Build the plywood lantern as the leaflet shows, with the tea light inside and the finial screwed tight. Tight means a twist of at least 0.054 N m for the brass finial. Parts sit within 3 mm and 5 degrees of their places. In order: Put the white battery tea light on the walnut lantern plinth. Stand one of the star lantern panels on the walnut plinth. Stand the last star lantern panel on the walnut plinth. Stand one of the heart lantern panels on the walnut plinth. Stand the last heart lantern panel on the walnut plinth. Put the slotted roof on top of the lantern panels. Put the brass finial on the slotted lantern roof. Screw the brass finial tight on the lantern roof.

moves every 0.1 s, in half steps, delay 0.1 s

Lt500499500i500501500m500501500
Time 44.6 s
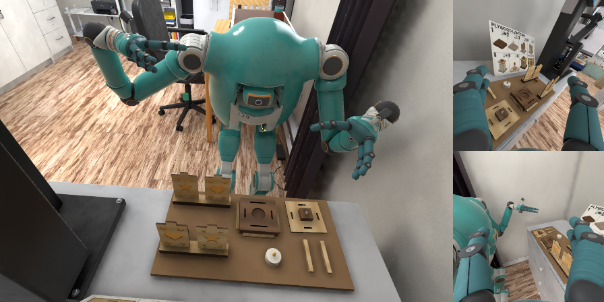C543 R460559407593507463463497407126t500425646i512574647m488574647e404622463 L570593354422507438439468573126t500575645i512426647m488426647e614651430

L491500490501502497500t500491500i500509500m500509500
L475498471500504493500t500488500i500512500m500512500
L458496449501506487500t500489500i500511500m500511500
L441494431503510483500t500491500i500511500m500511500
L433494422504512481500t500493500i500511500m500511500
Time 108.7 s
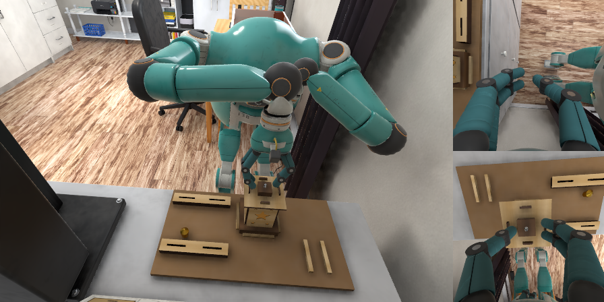C543 R523604338500598482400501507040t500471645i512528647m488529646e455562373 L530618398462593498503503600012t500515646i512486647m488486647e613599374

R421494476507504500500t500499500i500501500
R416520475509504499500
R418538475509504499500
R422548478510504501500
R423552479508502502500
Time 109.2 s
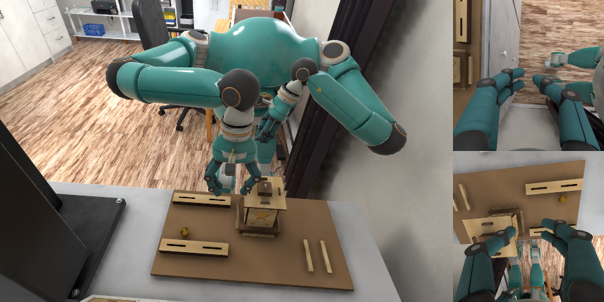C543 R502607332500599489401501510041t500470645i512529647m488529646e442564377 L530618398462593498503503600012t500515646i512486647m488486647e613599374

R426556480507502500500
R429560480507504500500
R432564481509504499500
R439564481509504499500
R449558486
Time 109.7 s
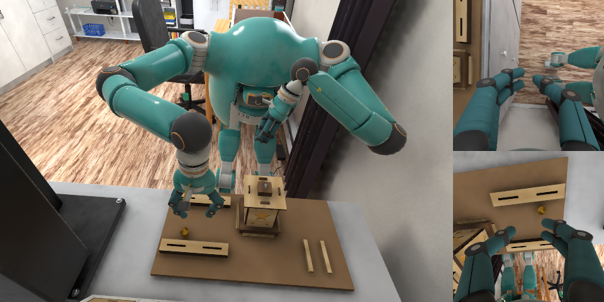C543 R482624326501600498401501513041t500470645i512529647m488529646e432571382 L530618398462593498503503600012t500515646i512486647m488486647e613599374

R464546490503502501500
R479530495503502501500
R493516497
R499506498
R500502500
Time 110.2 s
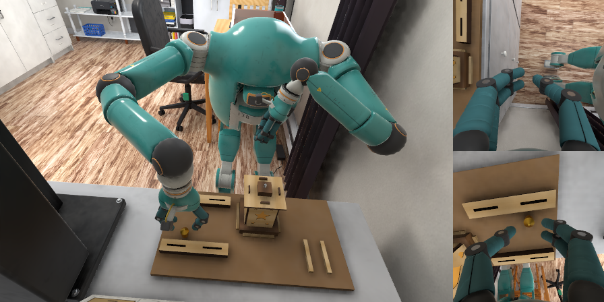C543 R475633324500600501401500515041t500470645i512529647m488529646e430576383 L530618398462593498503503600012t500515646i512486647m488486647e613599374

R500502500
R500502500
hold
hold
R500514500499500498500t500504500i500496500m500497500
R502526499t500505500i500495500m500496500
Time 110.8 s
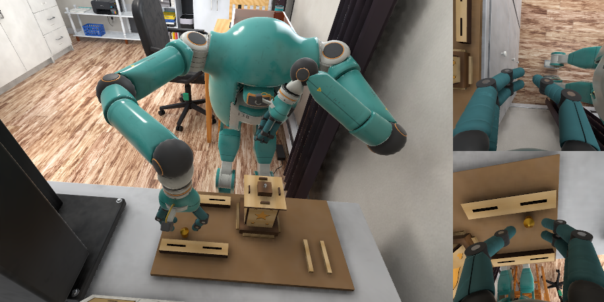C543 R475633324500600500401500515041t500470645i512529647m488529646e430577383 L530618398462593498503503600012t500515646i512486647m488486647e613599374

R500530500i500495500m500496500
R500526500t500504500i500495500m500496500
R500518500i500498500m500499500
R500510500t500509498i500493498m500494499
R500506500t500502499i500498499m500499500
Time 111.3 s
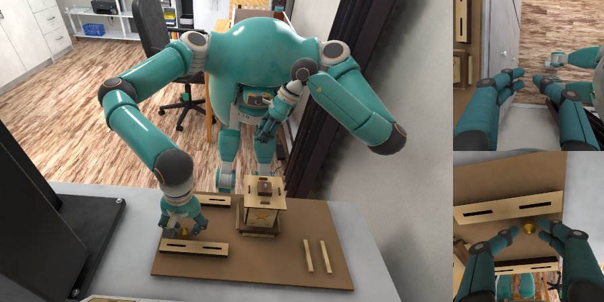C543 R475640324501600500401501515030t500476645i512523647m488524646e430580383 L530618398462593498503503600012t500515646i512486647m488486647e613599374

Rt500507498i500494499m500494499
Rt500496501i500502501m500501501
Rm500501501
Rt500501502i500498501m500498501
Rm500496500
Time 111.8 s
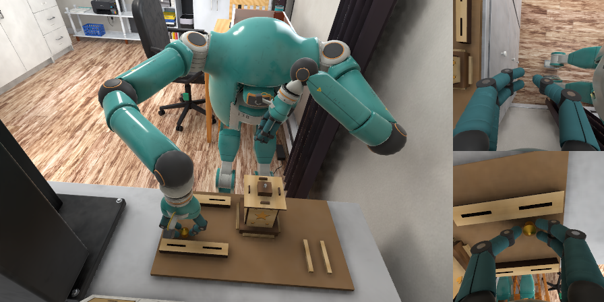C543 R475641324501600500401501515024t500479645i512520646m488521646e430580383 L530618398462593498503503600012t500515646i512486647m488486647e613599374

Ri500495500m500495500
Rt500506500i500495500m500495500
Rt500506500i500495500m500495500
Rt500501500i500495500m500495500
Rt500504498i500498499m500497499
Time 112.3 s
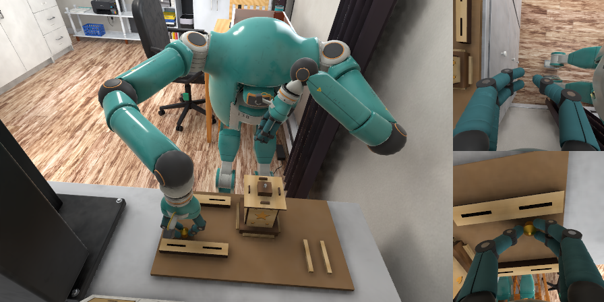C543 R475640324501600500401501515014t500484646i512515647m488516647e430580383 L530618398462593498503503600012t500515646i512486647m488486647e613599374

R500500500t500509496i500494497m500494497
Rt500515493i500491496m500491496
Rt500515494i500490496m500490496
Rm500489496
Ri500490496
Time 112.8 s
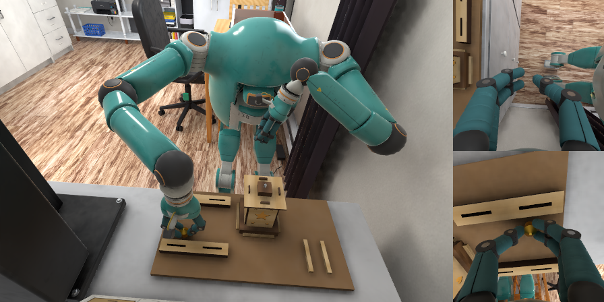C543 R475640324501600500401501515012t500486645i512514646m488515646e430580383 L530618398462593498503503600012t500515646i512486647m488486647e613599374

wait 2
R500488500
R504474502500498500500
R526460507500490500500
R549450513500478500500
R564442517500470500500
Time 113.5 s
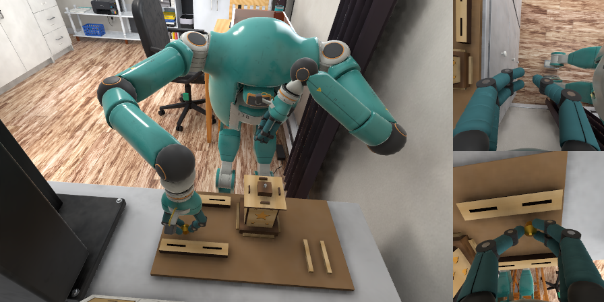C543 R477635325501600500401501512012t500486645i512514646m488515646e431578383 L530618398462593498503503600012t500515646i512486647m488486647e613599374

R569436521500468500500
R569434521501468502500
R570432518501466502500
R567432517500466500500
R568432519502468499500
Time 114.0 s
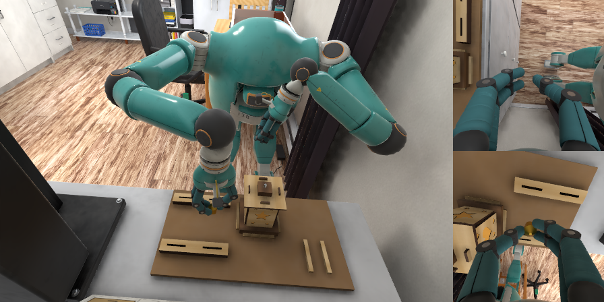C543 R496618330500600500402500481012t500486645i512514646m488515646e440570378 L530618398462593498503503600012t500515646i512486647m488486647e613599374

R568434519502468499500
R571438520500466500500e554444488
R574448520501466502500e555448492
R574462520500470500500e557470491
R560486517500476500500e548488492
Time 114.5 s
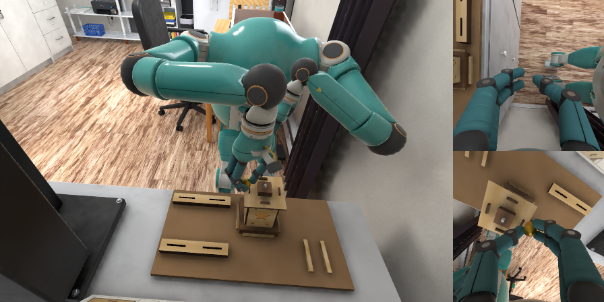C543 R515601336500600500413500451012t500486645i512514646m488515646e454558374 L530618398462593498503503600012t500515646i512486647m488486647e613599374

R544500511500484500500
R523508506
R506512501
R500506500
R498504501
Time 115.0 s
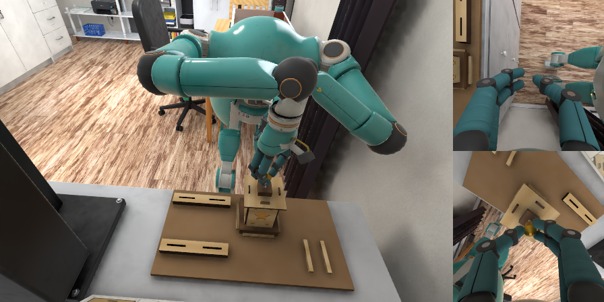C543 R526600338500600501419500441012t500486645i512514646m488515646e462558373 L530618398462593498503503600012t500515646i512486647m488486647e614599375

R500502500
R500502500
R500502500500498500500
hold
hold
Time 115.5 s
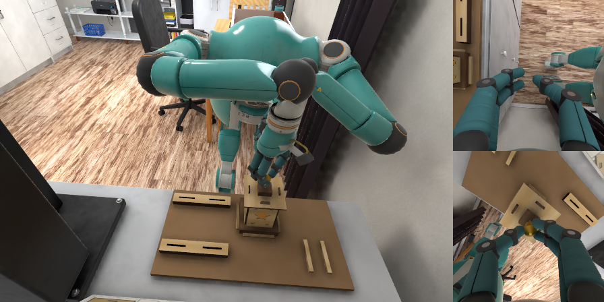C543 R525601338500600501420500440012t500486645i512514646m488515646e462558373 L530618398462593498503503600012t500515646i512486647m488486647e614599375

R502504499499500503500
R503506498499500506500
R503508501
R500508500
R500508500
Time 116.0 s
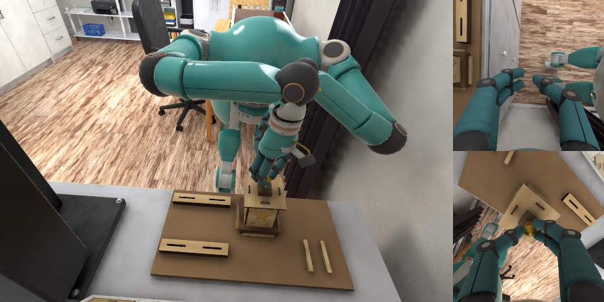C543 R526602338498600500420498440012t500486645i512514646m488515646e463558373 L530618398462593498503503600012t500515646i512486647m488486647e614599375

R500506500
hold
hold
hold
R500502500
R500504500
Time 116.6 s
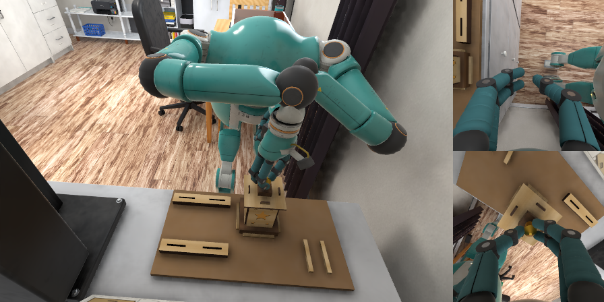C543 R526604338498600500420498440012t500486645i512514646m488515646e463559373 L530618398462593498503503600012t500515646i512486647m488486647e614599375

R500504500
R500504500
hold
hold
R500502500500544500500
R501502497500586500500
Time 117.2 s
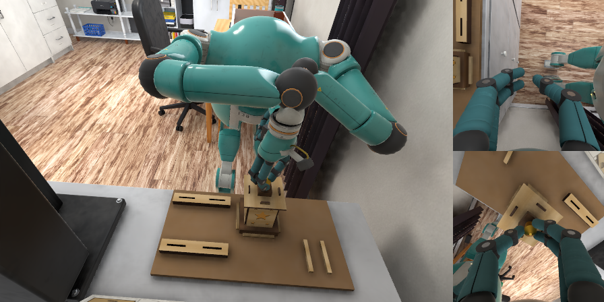C543 R526604338498600500420498440012t500486645i512514646m488515646e463559373 L530618398462593498503503600012t500515646i512486647m488486647e614599375

R501502497498600501500
R501502497498602501500
R501502497500602500500
R499502496500602500500t500513495m500488495
R498502497498602501500
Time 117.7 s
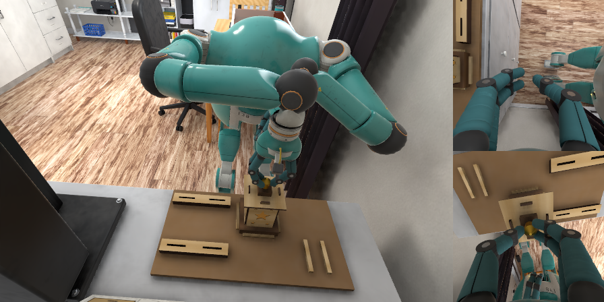C543 R526604338498600502403498526012t500486645i512514646m488515646e463559373 L530618398462593498503503600012t500515646i512486647m488486647e614599375

R499502498498604501500
R499502498497602499500
R496502498499602498500
R496502498500604500500
R497502499500602500500e494488502
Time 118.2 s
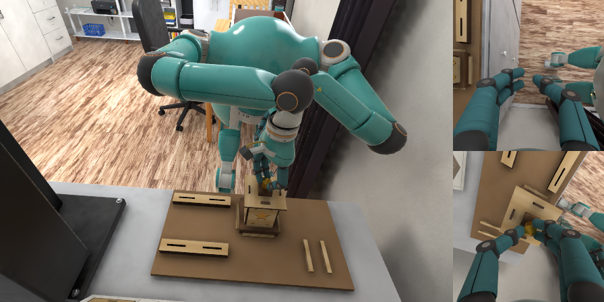C543 R525604337501600502466498594012t500486645i512514646m488515646e462558373 L530618398462593498503503600012t500515646i512486647m488486647e614599375

R497502499498602501500
R496502501498602501500
R497502502500602500500
R497502502500602500500
R498502501498604501500
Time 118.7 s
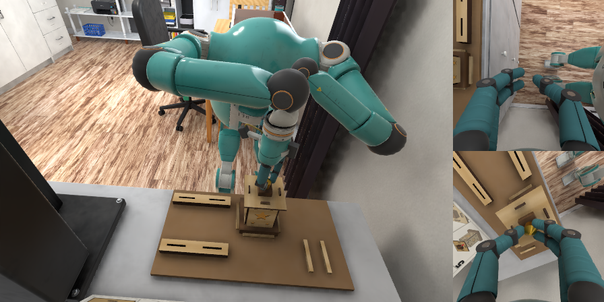C543 R525604337503600501558498581012t500486645i512514646m488515646e460555374 L530618398462593498503503600012t500515646i512486647m488486647e613599374

R498502501498602501500
R498502501500602500500
R498502501500596500500
R498502501498560501500
hold
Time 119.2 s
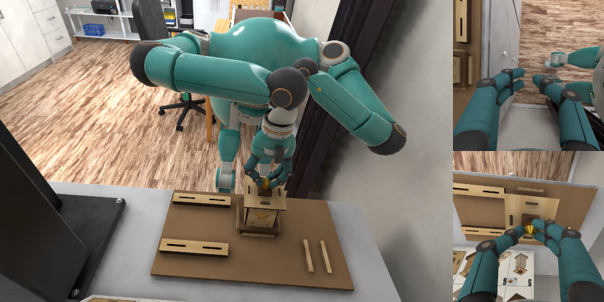C543 R525604338502600499600498500012t500486645i512514646m488515646e459553374 L530618398462593498503503600012t500515646i512486647m488486647e613599374

R499502498500504500500
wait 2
Rt500510496i500493497m500491497
Rt500503499i500497499m500497499
Rt500499500i500501500m500501500
Rt500498500i500502500m500502500
Rt500497500i500503500m500503500
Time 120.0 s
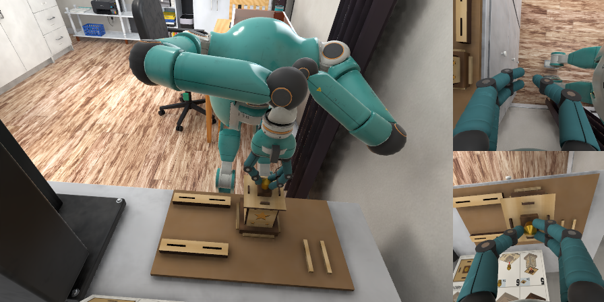C543 R524604338502600498599498490014t500484646i512515646m488516646e459552375 L530618398462593498503503600012t500515646i512486647m488486647e613599374

Rt500497500i500503500m500503500
hold
Ri500502500m500501500
R501500502500492500500i500501500m500499500
R500500500500454500500
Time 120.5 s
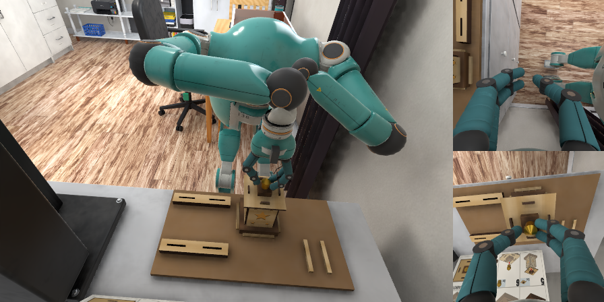C543 R524605338502600498600498491021t500481646i512518646m488519646e459553375 L530618398462593498503503600012t500515646i512486647m488486647e613599374

R501500497502416499500t500499500m500499500
R501500497502398499500
R502500499500396500500t500499500m500501500
R502498499500394500500t500499500i500501500
R503498498502394499500
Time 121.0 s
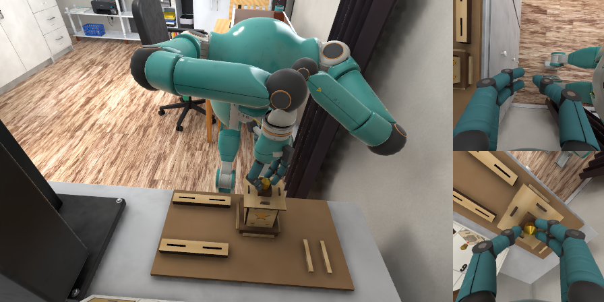C543 R525605338503600500574498567021t500480646i512519646m488519646e459555374 L530618398462593498503503600012t500515646i512486647m488486647e613599374

R502500499502394499500
R502500499500394500500
R502500499500394500500e511498498
R503500501501394502500
R503500501500396500500
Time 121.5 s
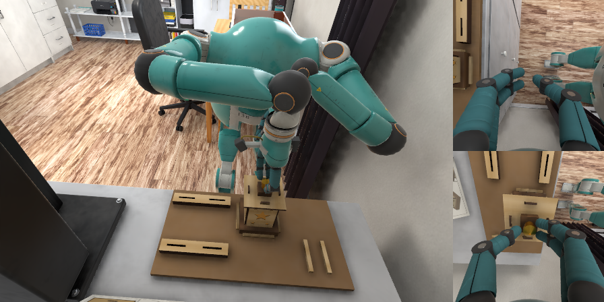C543 R525605337501600503484498599023t500479646i512520646m488519646e461557373 L530618398462593498503503600012t500515646i512486647m488486647e613599374

R503500501500394500500
R503500501500394500500
R504500502502394499500
R501500502502394499500
R499500503500394500500
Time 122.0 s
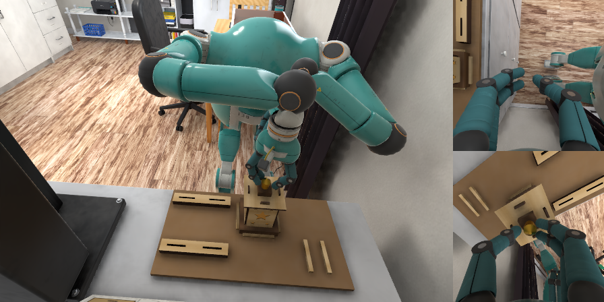C543 R526605338499600502408498539023t500479646i512520646m488519646e463558373 L530618398462593498503503600012t500515646i512486647m488486647e613599374

R499500503500394500500
R501498502501396502500
R501498502501394502500
R499500503502394499500
R497500502502394499500
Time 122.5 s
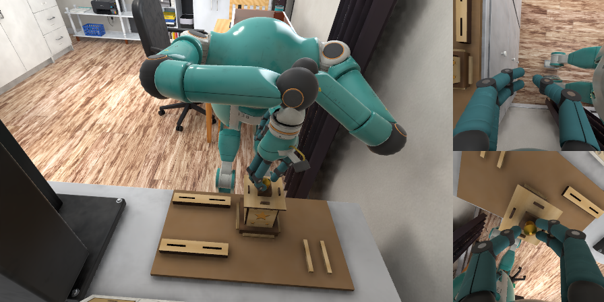C543 R526604338497600500417498444023t500479646i512520646m488519646e463559373 L530618398462593498503503600012t500515646i512486647m488486647e613599374

R498500501502394499500
R498500501500394500500
R498500501500394500500
R498500501501394502500
R498500501503402501500
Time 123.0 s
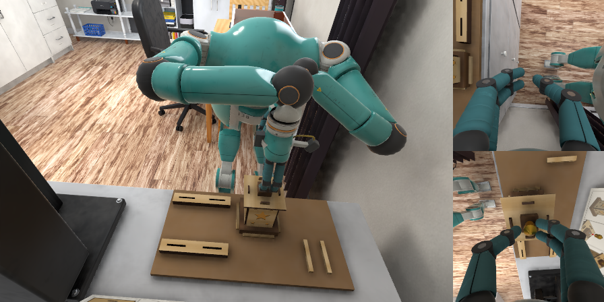C543 R525604339499600498503498400023t500479646i512520646m488519646e461561373 L530618398462593498503503600012t500515646i512486647m488486647e613599374

R500500500502440499500
R500500500500478500500
R500500500
hold
Rt500505500i500497500m500496500
Ri500496500
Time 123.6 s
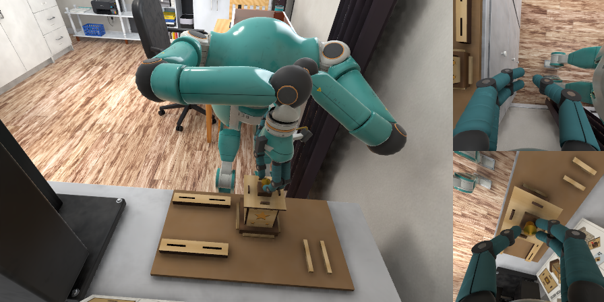C543 R525604339499600497539498408023t500479646i512520646m488519646e461562373 L530618398462593498503503600012t500515646i512486647m488486647e613599374

Rt500505500i500496500m500496500
Rt500505500i500496500m500495500
Rt500501500i500496500m500501500
Ri500496500
Rt500505498i500498499m500496499
Rt500511496i500495498m500491497
Rt500510496m500492498
Rt500511496i500494498m500492498
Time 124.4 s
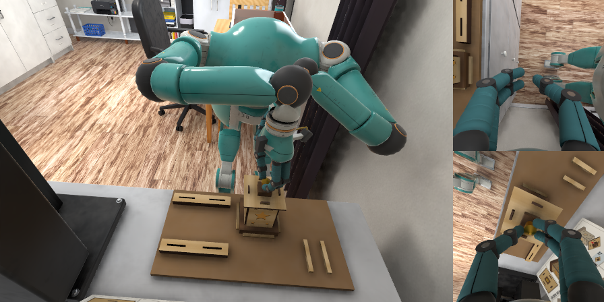C543 R525604339499600497539498408014t500485646i512515647m488516647e461562373 L530618398462593498503503600012t500515646i512486647m488486647e613599374

Ri500493497m500492497
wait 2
R500500500500544500500
R502502499499588498500
R502502499499604498500t500511495m500491497
R502500499500606500500t500512495i500492497m500490497
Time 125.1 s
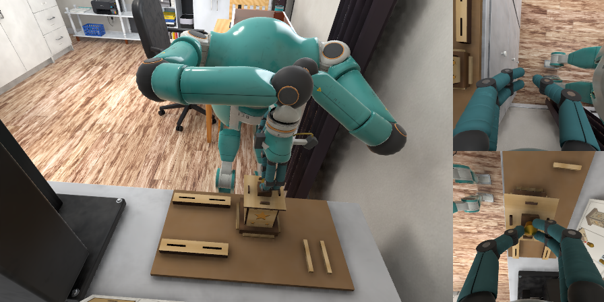C543 R525604339499600498498498400012t500486646i512514646m488516646e461561373 L530618398462593498503503600012t500515646i512486647m488486647e613599374

R502500499498606501500t500514494i500491497m500489496
R502500499498604501500i500490496e506486501
R502500499500606500500
R501500497500606500500
R501502497498606501500
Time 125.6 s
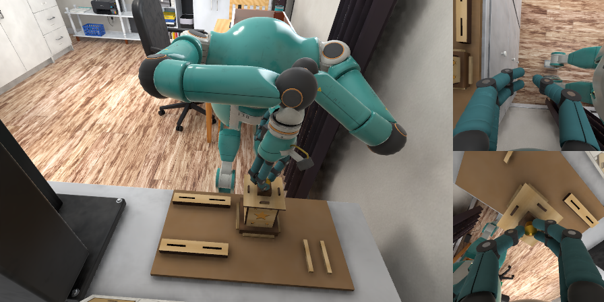C543 R526604338498600501415498448012t500486645i512514646m488516646e463559373 L530618398462593498503503600012t500515646i512486647m488486647e613599374

R501502497498606501500
R499500498497604499500
R499500498497604499500
R499500498500606500500
R499500498500606500500
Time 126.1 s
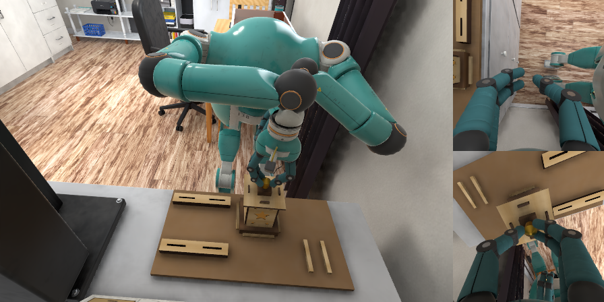C543 R526605338499600502410498543012t500486645i512514646m488516646e463558373 L530618398462593498503503600012t500515646i512486647m488486647e613599374

R499502498498604501500
R497502499498606501500
R497500499500606500500
R497500499500606500500
R498502501498606501500
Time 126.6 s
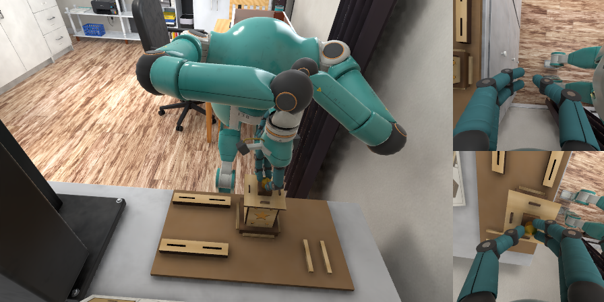C543 R525605337501600503488497599012t500486645i512514646m488516646e462557373 L530618398462593498503503600012t500515646i512486647m488486647e613599374

R498502501497604499500
R498500501497604499500
R498502501500606500500e495484503
R498502501500606500500
R498502501500604500500
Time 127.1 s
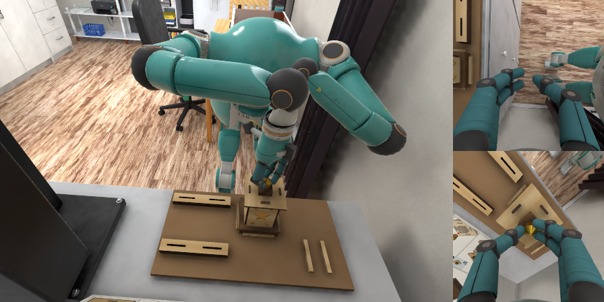C543 R525605338503600500576498564012t500486645i512514646m488516646e459555374 L530618398462593498503503600012t500515646i512486647m488486647e613599374

R498500501500606500500
R498502501500600500500
R501502502500562500500
hold
hold
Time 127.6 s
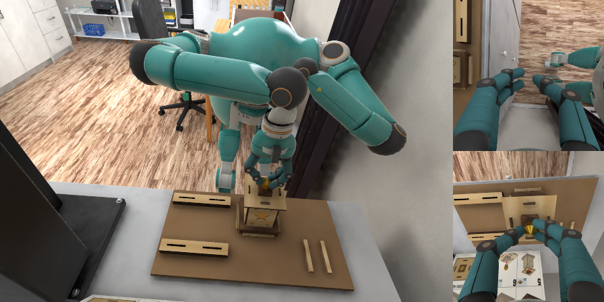C543 R525605338502600499600498493012t500486645i512514646m488516646e459552375 L530618398462593498503503600012t500515646i512486647m488486647e613599374

hold
Rt500507497i500495498m500494498
Rt500501500i500499500m500499500
Rt500498500i500502500m500502500
Rt500497500i500503500m500503500
Rt500497500i500504500m500504500
hold
Rt500497500m500501500
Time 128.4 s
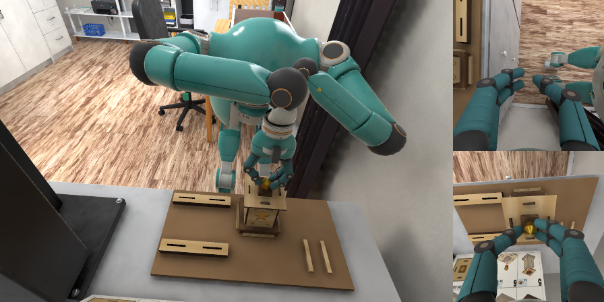C543 R525605338502600499600498493019t500482646i512518646m488519647e459552375 L530618398462593498503503600012t500515646i512486647m488486647e613599374

hold
R499498498500476500500m500499500
R499498498500434500500
R501500497500406500500
R502500499500398500500
R502500499500394500500
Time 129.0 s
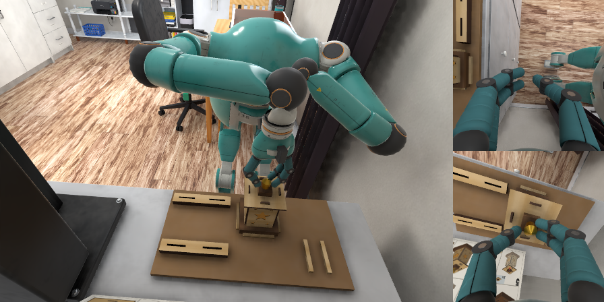C543 R525605338503600499594498535022t500480646i512519646m488519647e459554374 L530618398462593498503503600012t500515646i512486647m488486647e613599374

R501500497500394500500
R502500496503394501500
R502500499503394501500
R503500501500396500500
R503500501500396500500
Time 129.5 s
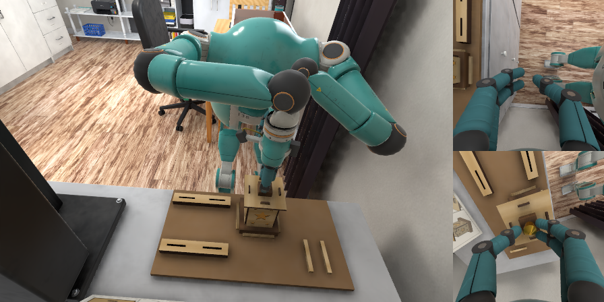C543 R525605337502600502521497598022t500480646i512519646m488519647e461557373 L530618398462593498503503600012t500515646i512486647m488486647e613599374

R503500501500394500500
R503500501502394499500
R503500501502394499500
R501500502500394500500
R501500502500394500500
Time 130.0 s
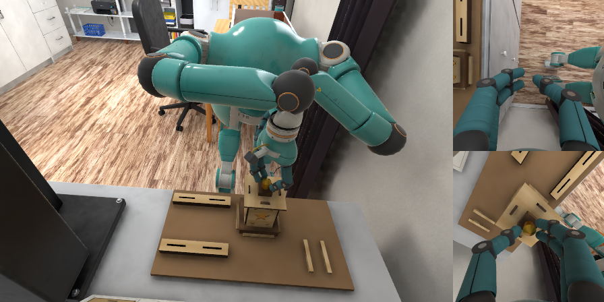C543 R526605338500600503430498571022t500480646i512519646m488519647e462559373 L530618398462593498503503600012t500515646i512486647m488486647e613599374

R501498502500394500500
R501498502500394500500
R499500503501394502500
R499500503501396502500
R499500503502396499500
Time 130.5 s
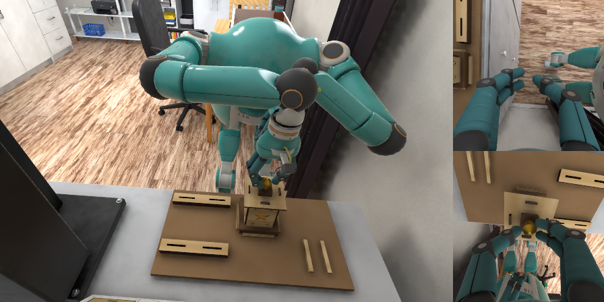C543 R526604338497600501402498479022t500480646i512519646m488519647e463560372 L530618398462593498503503600012t500515646i512486647m488486647e613599374

R499500503502394499500
R498500501502394499500
R498500501500394500500
R498500501500396500500
R498500501501394502500
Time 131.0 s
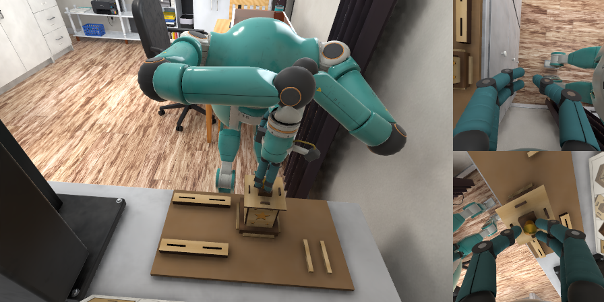C543 R526604339498600498465498407022t500480646i512519646m488519647e462561372 L530618398462593498503503600012t500515646i512486647m488486647e613599374

R497500499503394501500
R497500499502418499500
R500500500500462500500
R500500500
hold
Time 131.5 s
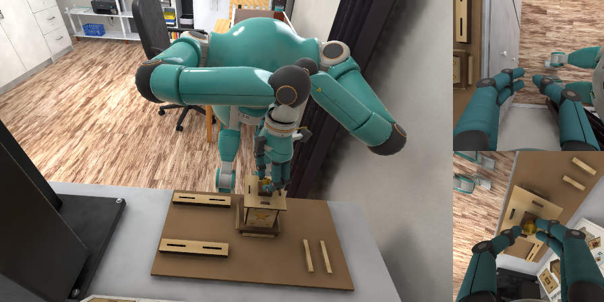C543 R525604339500600497540498408022t500480646i512519646m488519647e460562372 L530618398462593498503503600012t500515646i512486647m488486647e613599374

R500500500500500500500
hold
Rt500505500i500496500m500495500
hold
Rt500506500m500495500
Rt500506500i500496500m500495500
Rt500503499i500499500m500498499
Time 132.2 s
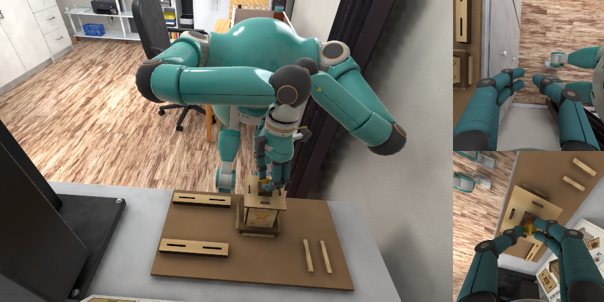C543 R525604339499600497540498408015t500484646i512516646m488516647e461562372 L530618398462593498503503600012t500515646i512486647m488486647e613599374

Rt500508496i500495498m500494497
Rt500513493i500491496m500490495
Rt500514494i500490496m500489496
Rm500489496
Ri500490497
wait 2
R500500500500544500500e503490501
R502500499500588500500t500511495i500492497m500491497
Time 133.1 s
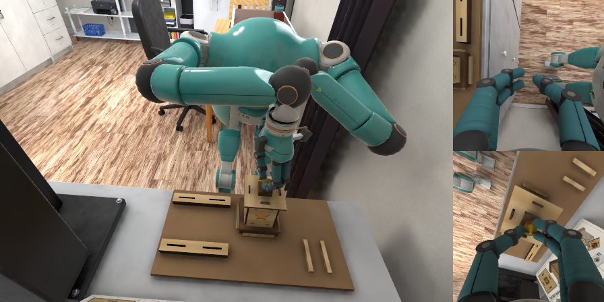C543 R525604339499600497536498407012t500486645i512515646m488515646e461562372 L530618398462593498503503600012t500515646i512486647m488486647e613599374

R503500501500604500500t500510496i500493497m500492497
R503502501498606501500t500511495i500492497m500491497
R502500499498606501500t500512495i500491497m500489497
R501500497497606499500t500513494m500489496
R501500497497604499500
